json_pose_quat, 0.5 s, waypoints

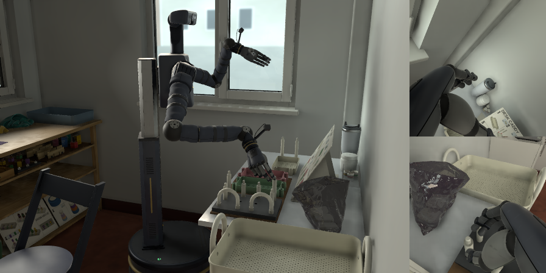R 408 -600 135, 55 -16 -82, -29 -96 0, 30, tips 15 24 124, 24 70 126, 6 69 125, -10 40 66, -21 39 59. L 540 115 583, 38 -86 -33, -84 -47 25, 96, tips 15 12 123, 21 -106 124, 4 -106 125, -13 -107 122, -28 -104 102. Base. Camera -30 -2039 690, 11 96 -25, 99 -11 0
{"right": {"position": [0.408, -0.600, 0.135], "rotation": [0.041, 0.945, -0.139, 0.295], "gripper": 0.030, "thumb": [0.015, 0.024, 0.124], "index": [0.024, 0.070, 0.126], "middle": [0.006, 0.069, 0.125], "ring": [-0.010, 0.040, 0.066], "little": [-0.021, 0.039, 0.059]}, "left": {"position": [0.540, 0.115, 0.583], "rotation": [0.379, 0.737, -0.348, 0.439], "gripper": 0.096, "thumb": [0.015, 0.012, 0.123], "index": [0.021, -0.106, 0.124], "middle": [0.004, -0.106, 0.125], "ring": [-0.013, -0.107, 0.122], "little": [-0.028, -0.104, 0.102]}, "base": [0.000, 0.000, 0.000]}

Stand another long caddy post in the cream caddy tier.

{"right": {"position": [0.420, -0.603, 0.108], "rotation": [0.044, 0.944, -0.139, 0.296], "gripper": 0.029, "thumb": [0.015, 0.025, 0.124], "index": [0.023, 0.068, 0.126], "ring": [-0.010, 0.040, 0.067]}, "left": {"position": [0.539, 0.115, 0.584]}}
